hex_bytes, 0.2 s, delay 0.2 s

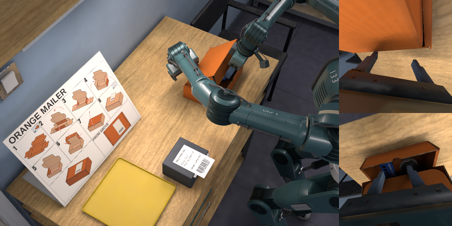R 234 1030 955, -23 96 14, -51 1 -86, 60. L 61 1078 993, 15 89 44, -83 35 -44, 90. Base. Camera 1143, 0 81 59, 100 0 0

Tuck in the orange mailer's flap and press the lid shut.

82B82C8157B180487974D81F80C7C885B7D17F52D8800800800
